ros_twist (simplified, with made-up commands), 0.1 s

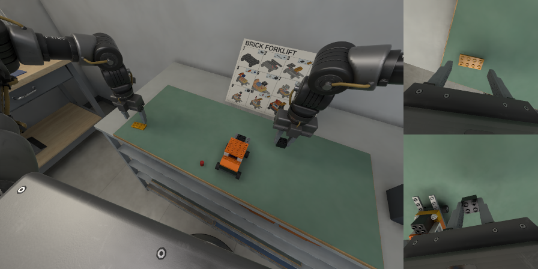R 536 -132 116, 1 0 -100, -1 -100 0, 30. L 495 460 73, 0 0 -100, 2 -100 0, 78. Base. Head 19 52. Camera 122 25 584, 59 20 -78, 33 -94 0

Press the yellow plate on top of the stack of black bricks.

right_twist: {linear: {x: -0.053, y: 0.213, z: 0.094}, angular: {x: -0.04, y: 0.03, z: -0.15}}
right_gripper: {position: 0.001}
left_twist: {linear: {x: 0.000, y: 0.000, z: 0.000}, angular: {x: 0.00, y: 0.00, z: 0.00}}
left_gripper: {position: 0.078}
cmd_vel: {linear: {x: 0.000, y: 0.000}, angular: {z: 0.00}}
head: {pan: 0.00, tilt: 0.00}
